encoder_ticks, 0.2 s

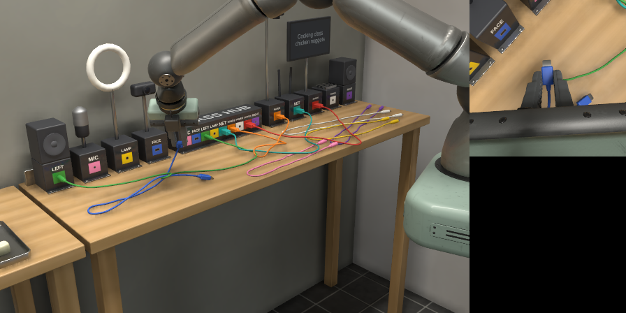R joints -23 52 -5 72 -30 55 98, 696 126 86, 23 -42 -88, -87 -49 0, 15. Torso joints 501. Camera -73 1084 497, 50 -79 -35, -85 -53 -3
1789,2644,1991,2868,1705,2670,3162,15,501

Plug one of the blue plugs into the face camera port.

1806,2626,2006,2904,1677,2605,3087,0,501
